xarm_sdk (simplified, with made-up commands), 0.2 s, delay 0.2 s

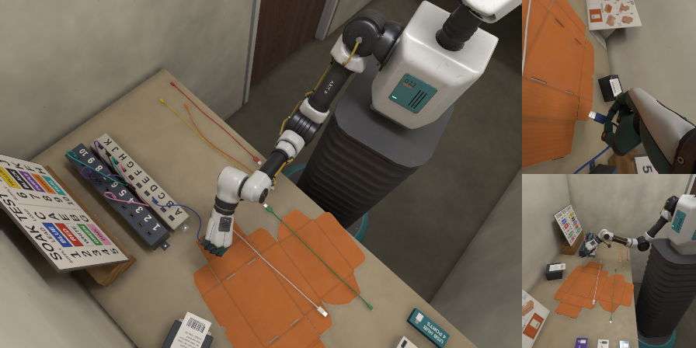R 605 -248 946, 37 -25 -89, 75 65 13, 0, tips 18 38 107, 19 52 108, 7 44 68, -10 42 60, -21 40 55. Base. Camera 797 -92 2041, -39 -13 -91, -53 84 11
arm.set_servo_cartesian([605.1, -248.1, 945.8, 171.7, 25.6, 127.5])
arm.set_gripper_position(0)
arm.move_thumb(17.7, 37.7, 106.6)
arm.move_index(19.5, 51.6, 108.2)
arm.move_middle(6.6, 44.3, 67.9)
arm.move_ring(-9.9, 41.5, 60.4)
arm.move_little(-21.1, 40.0, 54.7)
base.move(0.0, 0.0, 0.0)

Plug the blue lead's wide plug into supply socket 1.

arm.set_servo_cartesian([655.2, -237.8, 962.8, 174.7, 37.5, 143.1])
arm.move_thumb(18.2, 41.9, 104.4)
arm.move_index(20.1, 47.8, 106.0)
arm.move_middle(6.6, 44.3, 68.1)
arm.move_ring(-10.1, 41.4, 59.7)
arm.move_little(-20.8, 40.5, 54.2)
base.move(0.0, 0.1, 0.0)
